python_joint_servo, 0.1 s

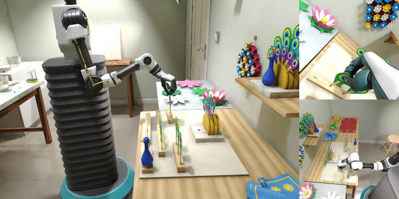R joints 5 7 109 -5 -74 13, 475 -298 937, 7 -7 -100, 97 -21 8, 0, tips 15 41 124, 24 53 125, 6 53 125, -10 40 65, -21 39 58. Torso joints 445. Base. Camera 128 -1397 1332, 19 92 -35, 97 -22 -4
arm.servo_j([0.096, 0.125, 1.906, -0.090, -1.299, 0.226])
arm.gripper.move(0.000)
arm.move_thumb(0.015, 0.041, 0.124)
arm.move_index(0.024, 0.053, 0.125)
arm.move_middle(0.006, 0.053, 0.125)
arm.move_ring(-0.010, 0.040, 0.065)
arm.move_little(-0.021, 0.039, 0.058)
torso.move(0.445)
base.move(0.000, 0.000, 0.000)

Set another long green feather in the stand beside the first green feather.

arm.servo_j([0.169, 0.092, 1.937, -0.139, -1.407, 0.176])
arm.move_thumb(0.017, 0.057, 0.117)
arm.move_index(0.022, 0.045, 0.122)
arm.move_middle(0.006, 0.045, 0.121)
arm.move_ring(-0.010, 0.040, 0.062)
arm.move_little(-0.020, 0.039, 0.055)
